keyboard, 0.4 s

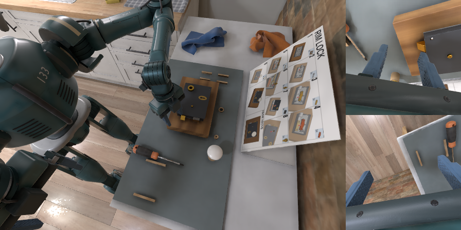R -268 360 18, 1 100 1, 44 -1 90, 110. L -36 541 279, 16 98 -13, 70 -1 71, 52. Base. Camera 656, -7 88 47, 100 7 0

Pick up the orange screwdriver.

L> a79 f8 s67 k8 q16 l11
